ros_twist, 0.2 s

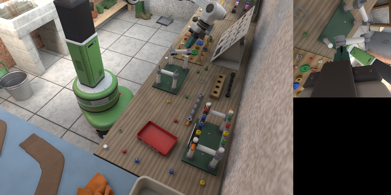R 687 37 200, -36 -35 -86, -53 -69 50, 6. Base. Camera 895 -963 837, -29 61 -74, 90 43 1

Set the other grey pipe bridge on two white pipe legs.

twist: {linear: {x: -0.024, y: 0.016, z: -0.002}, angular: {x: 0.26, y: 0.18, z: 0.65}}
gripper: {position: 0.000}
cmd_vel: {linear: {x: 0.000, y: 0.000}, angular: {z: 0.00}}
